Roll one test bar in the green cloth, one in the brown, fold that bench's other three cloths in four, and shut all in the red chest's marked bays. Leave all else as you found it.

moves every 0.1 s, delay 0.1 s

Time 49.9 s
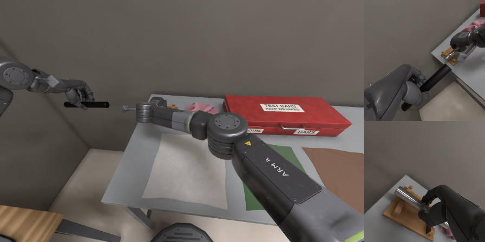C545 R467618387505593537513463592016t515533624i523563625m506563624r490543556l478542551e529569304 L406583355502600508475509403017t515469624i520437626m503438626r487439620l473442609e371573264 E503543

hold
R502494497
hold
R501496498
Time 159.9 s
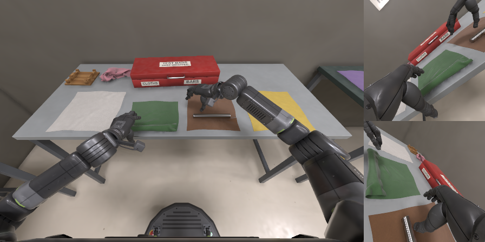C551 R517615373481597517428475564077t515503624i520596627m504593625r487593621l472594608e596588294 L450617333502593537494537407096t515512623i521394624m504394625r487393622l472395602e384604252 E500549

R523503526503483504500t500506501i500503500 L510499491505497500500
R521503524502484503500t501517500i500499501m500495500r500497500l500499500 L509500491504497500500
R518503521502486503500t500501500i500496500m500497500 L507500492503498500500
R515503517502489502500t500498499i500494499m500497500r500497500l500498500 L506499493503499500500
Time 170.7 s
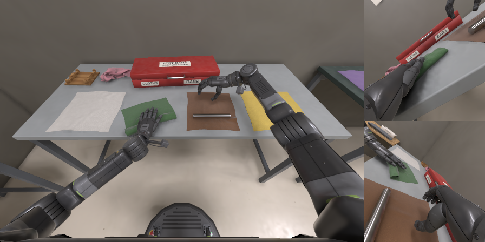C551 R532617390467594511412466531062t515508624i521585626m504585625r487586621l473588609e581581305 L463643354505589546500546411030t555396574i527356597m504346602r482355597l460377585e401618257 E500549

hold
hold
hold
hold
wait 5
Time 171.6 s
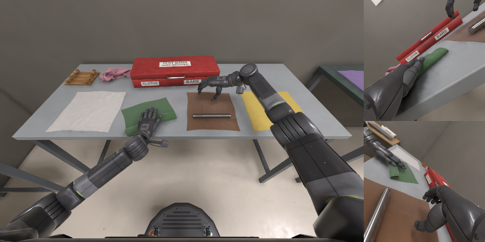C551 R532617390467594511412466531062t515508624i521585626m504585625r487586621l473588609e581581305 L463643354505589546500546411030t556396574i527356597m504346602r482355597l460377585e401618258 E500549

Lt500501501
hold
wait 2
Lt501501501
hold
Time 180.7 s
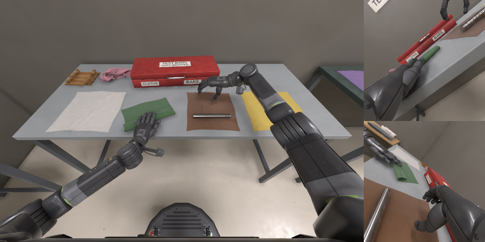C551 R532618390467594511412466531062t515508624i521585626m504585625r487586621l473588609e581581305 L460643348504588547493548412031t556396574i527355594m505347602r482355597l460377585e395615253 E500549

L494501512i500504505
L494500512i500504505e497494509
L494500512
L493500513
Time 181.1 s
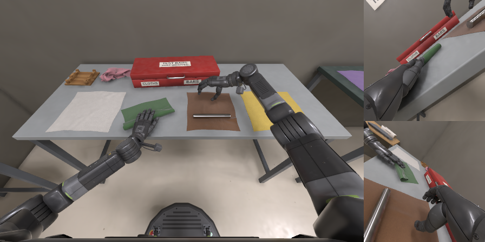C551 R532617390467594511412466531062t515508624i521585626m504585625r487586621l473588609e581581305 L458644353504588547493547412030t556396574i526356597m505347602r482355597l460377585e395614256 E500549

L494500512
L495500510i501502502
L496500509
L497500507
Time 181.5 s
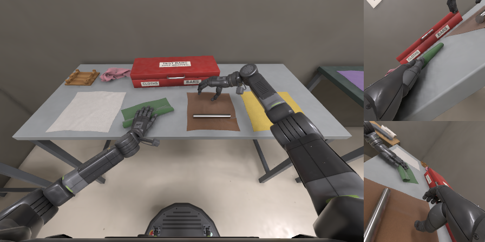C551 R532618390467594511412466531062t515508624i521585626m504585625r487586621l473588609e581581305 L455644359504588547493547412029t556396574i526358599m505347602r482355597l460377585e395612259 E500549

L498499504t499500501
L499499502i500500499
Li500499499
Li500498498
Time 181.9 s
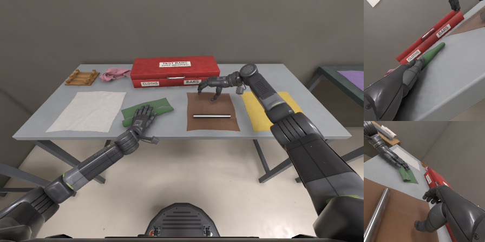C551 R532618390467594511412466531062t515508624i521585626m504585625r487586621l473588609e581581305 L454644361504588547493547412029t556396574i527359599m505347602r482355597l460377585e395612260 E500549

hold
L500499499i500499499
hold
L500496499
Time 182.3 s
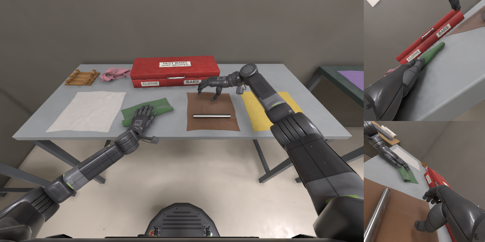C551 R532618390467594511412466531062t515508624i521585626m504585625r487586621l473588609e581581305 L454644361504588547493547412030t555396574i527357597m505347602r482355597l460377585e395612260 E500549

L500492499
L500488499
L500487499
L502489497
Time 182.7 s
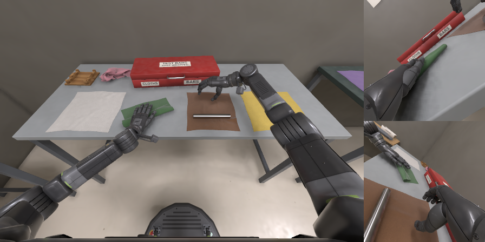C551 R532618390467594511412466531062t515508624i521585626m504585625r487586621l473588609e581581304 L454641361504588547493547412030t555396574i527356597m505347602r482355597l460377585e394611261 E500549

L503493493
L506496488
L507498484
L508498484
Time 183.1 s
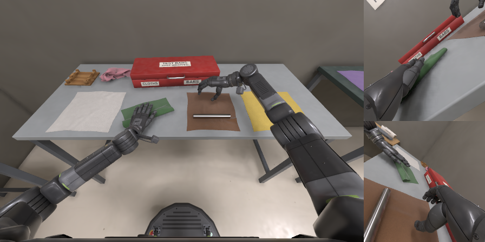C551 R532618390467594511412466531062t515508624i521585626m504585625r487586621l473588609e581581304 L456639358504588547493547412030t555396574i527356597m505347602r482355597l460377585e393611260 E500549

L506498487
L504502492
L502506496e499500499
L501509498
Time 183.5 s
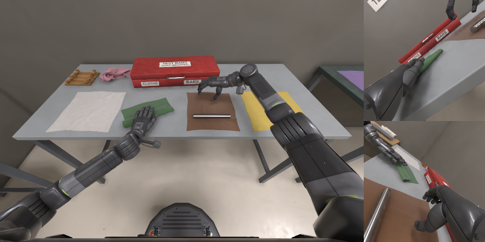C551 R532618390467594511412466531062t515508624i521585626m504585625r487586621l473588609e581581305 L458640353504588547493547412030t555396574i527356597m505347602r482355597l460377585e394612257 E500549

L500509499
L500507500
L499503502
L498501504
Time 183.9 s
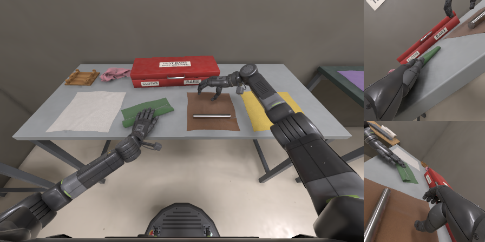C551 R532618390467594511412466531062t515508624i521585626m504585625r487586621l473588609e581581305 L458643353504588547493547412031t555396574i527355595m505347602r482355597l460377585e394613257 E500549

L497501506i500503503
L495501508
L494501510i500503504
L494501512i499504505
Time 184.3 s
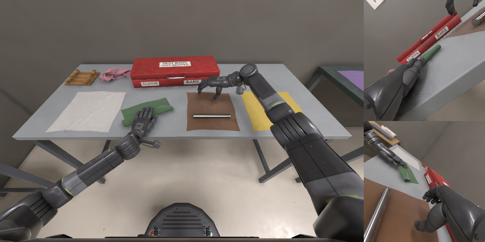C551 R532618390467594511412466531062t515508624i521585626m504585625r487586621l473588609e581581305 L456643357504588547493547412031t555396574i527355594m505347602r482355597l460377585e394612258 E500549

L494500512
L494500512
L494500513i500502503
L494499513
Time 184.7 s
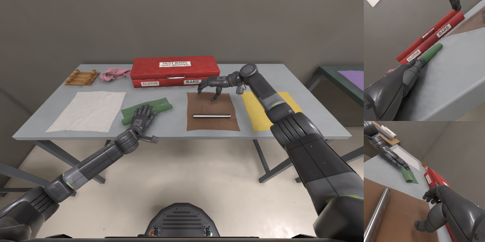C551 R532618390467594511412466531062t515508624i521585626m504585625r487586621l473588609e581581305 L453644363504588547493547412029t555396574i526358599m505347602r482355597l460377585e395611261 E500549

L494498512i500501501
L495500510i501500500
L495500509
L497499507i501499498
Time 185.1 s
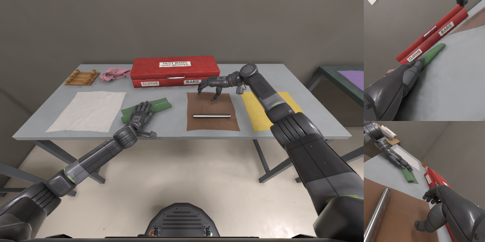C551 R532618390467594511412466531062t515508624i521585626m504585625r487586621l473588609e581581305 L451644368504588547493547412029t555396574i527358599m505347602r482355597l460377585e395610263 E500549

L498500504
L499500501i500499498
hold
hold
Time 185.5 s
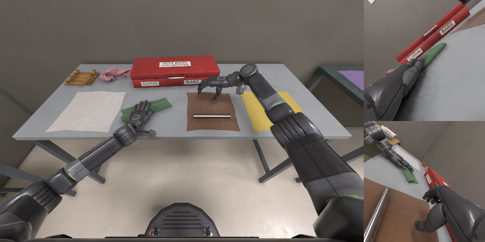C551 R532618390467594511412466531062t515508624i521585626m504585625r487586621l473588609e581581304 L450644369504588547493547412030t556396574i527357597m505347602r482355597l460377585e395610264 E500549

L500498499
L500494500
L500489500
L500487499
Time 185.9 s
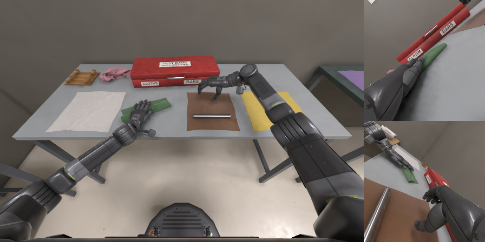C551 R532618390467594511412466531062t515508624i521585626m504585625r487586621l473588609e581581304 L450643369504588547493547412030t555396574i527357597m505347602r482355597l460377585e395610265 E500549

L501488498
L503492495500501500500
L505496490e496497499
L507498484
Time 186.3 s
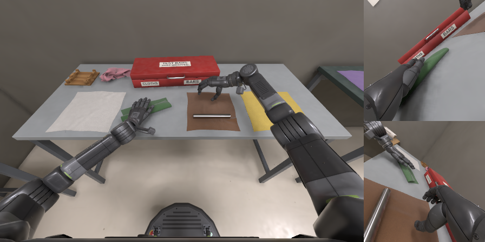C551 R532618390467594511412466531062t515508624i521585626m504585625r487586621l473588609e581581304 L451639368505588547492547412030t555396574i527357597m505347602r482355597l460377585e394608265 E500549

L509498482500501500500
L508499484
L506499488500501500500
L503503493
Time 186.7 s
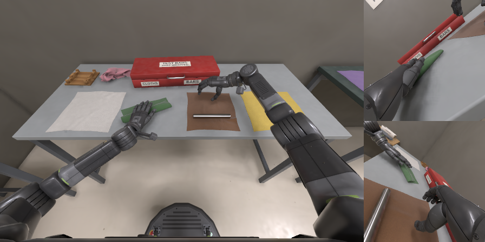C551 R532618390467594511412466531062t515508624i521585626m504585625r487586621l473588609e581581305 L454639361505588547491547412030t555396574i527357597m505347602r482355597l460377585e393609262 E500549

L501507497
L500509499
L500509499
L499506501
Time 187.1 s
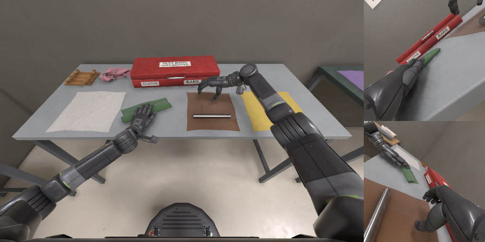C551 R532618390467594511412466531062t515508624i521585626m504585625r487586621l473588609e581581304 L455642360505588546491547412030t555396574i527356596m505347602r482355597l460377585e393610261 E500549

L499503502
L498502505i500502504
L496501508i499503505
L495501511i499504506
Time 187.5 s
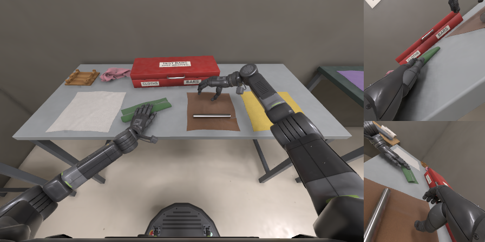C551 R532618390467594511412466531062t515508624i521585626m504585625r487586621l473588609e581581305 L454644362505588547491547412031t555396574i527353593m505347602r482355597l460377585e394611261 E500549

L495501512i500503504
L494502512
L494502513i500503504
L494502514i500504504
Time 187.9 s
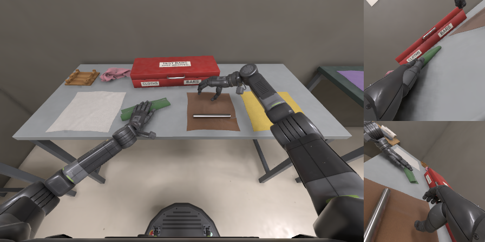C551 R532618390467594511412466531062t515508624i521585626m504585625r487586621l473588609e581581305 L451644368505588547491548412031t555396574i527354594m505347602r482355597l460377585e394610264 E500549

L494501514
L493501514i500504503
L494499512
L495499510i501500500
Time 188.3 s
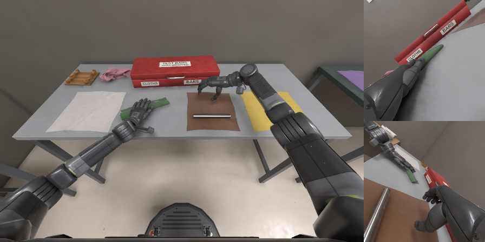C551 R532618390467594511412466531062t515508624i521585626m504585625r487586621l473588609e581581305 L449644374505588547491547412029t556396574i526359599m505347602r482355597l460377585e395608267 E500549

L496499509i500498499e500495508
L497499506i500498499
L498499504i500499499
hold
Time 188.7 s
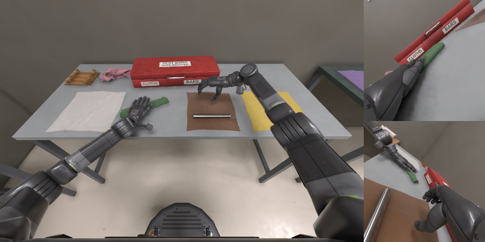C551 R532617390467594511412466531062t515508624i521585626m504585625r487586621l473588609e581581304 L447644378506588547491547412030t556396574i527357597m505347602r482355597l460377585e395607270 E500549

hold
hold
L500495499
L500491499
L500487500
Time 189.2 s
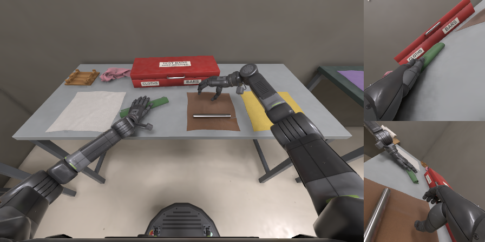C551 R532618390467594511412466531062t515508624i521585626m504585625r487586621l473588609e581581304 L447643378505588547491547412030t555396574i527357597m505347602r482355597l460377585e395606270 E500549

L501487499
L502491494
L505495489
L508497484500501500500
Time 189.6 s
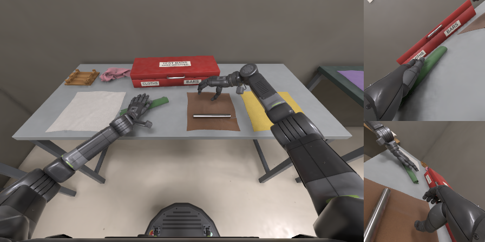C551 R532617390467594511412466531062t515508624i521585626m504585625r487586621l473588609e581581304 L447640377505588546491547412030t555396574i527357597m505347602r482355597l460377585e394605270 E500549

L509498482
L507498484500501501500
L506499487
L503503493
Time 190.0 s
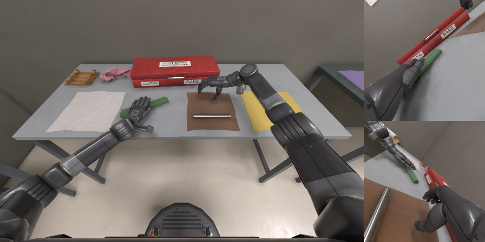C551 R532617390467594511412466531062t515508624i521585626m504585625r487586621l473588609e581581304 L450639371505588546490547412030t555396574i527357597m505347602r482355597l460377585e393606267 E500549

L501508497
L500510499
L501508499
L500505500
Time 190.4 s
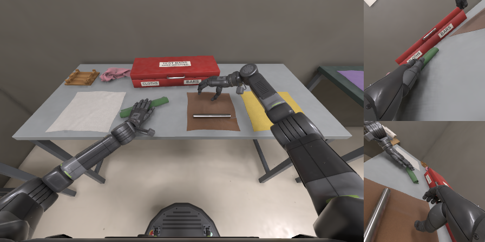C551 R532618390467594511412466531062t515508624i521585626m504585625r487586621l473588609e581581304 L451642369505588546489547412030t555396574i527356596m505347602r482355597l460377585e394608265 E500549

L499503502
L498502505500500500500
L497502507i500503504
L496502509i500504505e500495508
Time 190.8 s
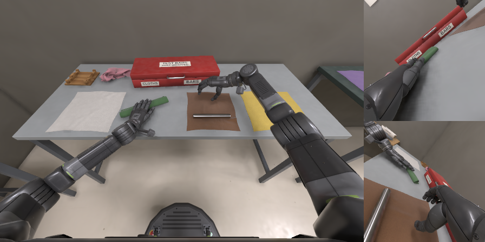C551 R532617390467594511412466531062t515508624i521585626m504585625r487586621l473588609e581581305 L451643371506588547490548413031t555396574i527354593m505347602r482355597l460377585e394608266 E500549

L496501510i500505506
L495501511i500505506
L495501512i500505506
L494500512
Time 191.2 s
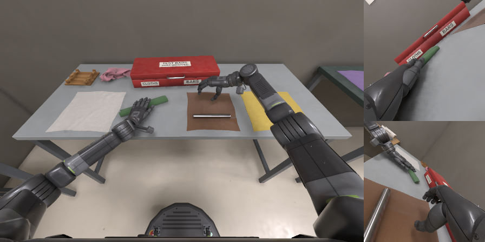C551 R532617390467594511412466531062t515508624i521585626m504585625r487586621l473588609e581581305 L449644375506588547490548413030t555396574i526356596m505347602r482355597l460377585e395607269 E500549

L495500512i501504504
L495501512i501503503
L495501511
L496500509i501500500
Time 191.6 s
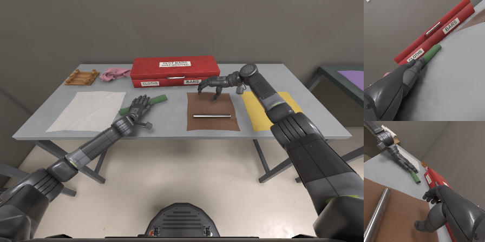C551 R532618390467594511412466531062t515508624i521585626m504585625r487586621l473588609e581581304 L446644381506588547490547413029t555396574i526359599m505347602r482355597l460377585e396606272 E500549

L497499507
L498499505i500499499
L499500504i500499499
Li500499499
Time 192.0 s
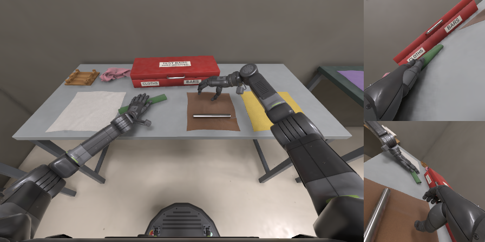C551 R532618390467594511412466531062t515508624i521585626m504585625r487586621l473588609e581581304 L445644384506588547489547413029t556396574i527359599m505347602r482355597l460377585e397605274 E500549

L500499500
Li500499500
hold
hold
